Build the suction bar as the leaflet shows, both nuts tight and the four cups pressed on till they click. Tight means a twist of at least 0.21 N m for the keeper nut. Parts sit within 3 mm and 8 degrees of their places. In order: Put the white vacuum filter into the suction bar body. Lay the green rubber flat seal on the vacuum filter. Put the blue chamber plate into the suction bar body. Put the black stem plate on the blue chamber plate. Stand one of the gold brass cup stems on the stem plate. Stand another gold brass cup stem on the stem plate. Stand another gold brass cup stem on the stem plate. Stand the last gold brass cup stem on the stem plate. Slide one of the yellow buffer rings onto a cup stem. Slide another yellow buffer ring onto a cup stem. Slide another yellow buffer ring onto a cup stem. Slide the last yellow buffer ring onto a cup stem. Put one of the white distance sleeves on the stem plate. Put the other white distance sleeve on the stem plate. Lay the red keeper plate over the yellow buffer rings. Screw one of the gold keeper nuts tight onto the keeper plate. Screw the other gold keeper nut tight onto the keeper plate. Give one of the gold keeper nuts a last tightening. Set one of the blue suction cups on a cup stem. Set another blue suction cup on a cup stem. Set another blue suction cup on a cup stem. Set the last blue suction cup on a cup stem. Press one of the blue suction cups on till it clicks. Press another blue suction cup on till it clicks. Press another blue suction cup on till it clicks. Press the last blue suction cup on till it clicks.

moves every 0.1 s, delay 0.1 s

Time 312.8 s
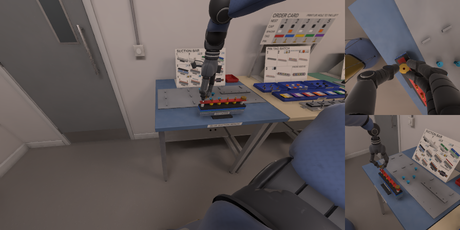C538 R539574389500600501545499589016t500481676i515519678m485519678e623453323

hold
R500498499
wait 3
R499500498
R498501498
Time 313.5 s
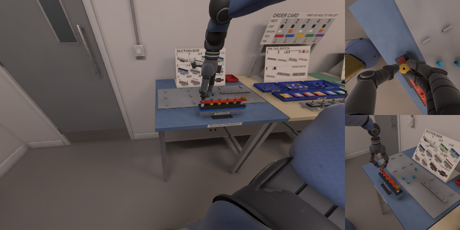C538 R539574389500600500545500589016t500481676i515519678m485519678e624453323

R499502498
R499503499
R500504499
R500504498
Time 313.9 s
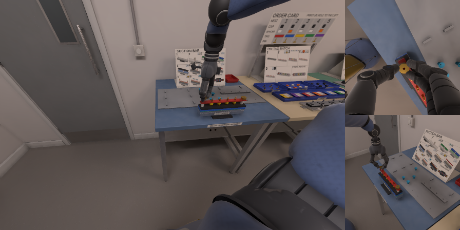C538 R539576389500600500545500589016t500481676i515519678m485519678e623453324

R499503498
R499498499
hold
hold
